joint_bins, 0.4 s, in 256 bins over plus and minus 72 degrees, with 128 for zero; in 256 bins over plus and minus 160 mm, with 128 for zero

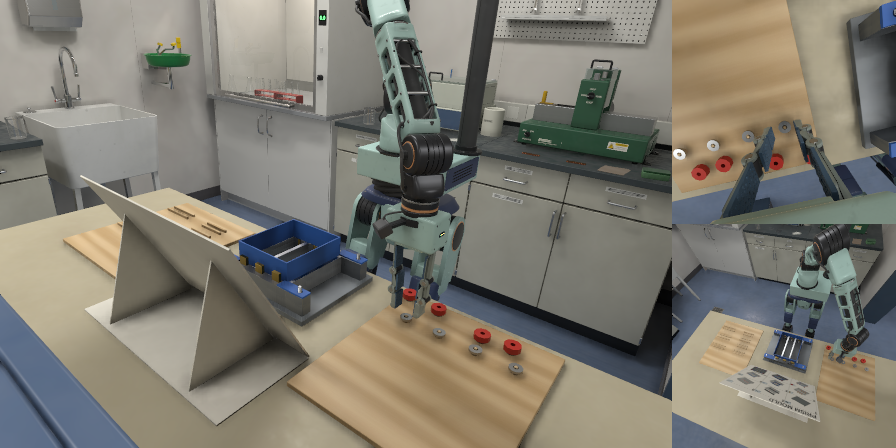R joints -14 48 28 99 -32 41 60, 454 291 58, 1 0 -100, -1 -100 0, 36. Torso joints 438. Base. Camera 1103 628 521, -72 -57 -40, -63 77 3

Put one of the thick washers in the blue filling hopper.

128 128 128 128 128 128 128 67 128 128 128 128
